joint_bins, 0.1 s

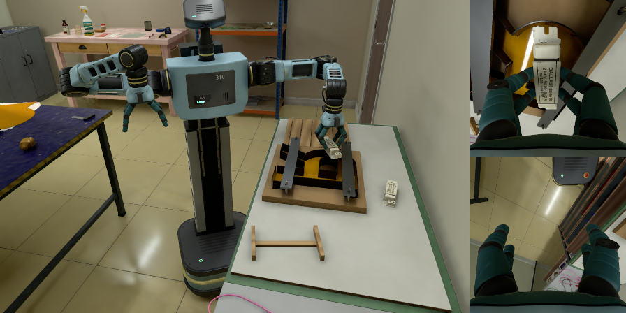R joints 129 73 -96 125 -62 109 146, 337 -269 316, 0 0 -100, 0 100 0, 112, tips 19 -66 131, 19 66 131, -19 66 131, -19 -66 131. L joints 102 93 -99 119 -90 92 110, 372 408 149, 1 1 -100, 10 99 1, 30, tips 19 22 131, 19 -24 131, -19 -24 131, -19 22 131. Torso joints 693. Base. Camera 1443 -224 794, -84 20 -50, 25 97 -3

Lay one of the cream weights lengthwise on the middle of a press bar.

128 128 128 128 128 128 128 255 128 128 128 128 128 128 128 128 128 128 128 128 126 122 129 137 129 128 134 34 128 128 128 128 128 128 128 128 128 128 128 128 128 128 128 128
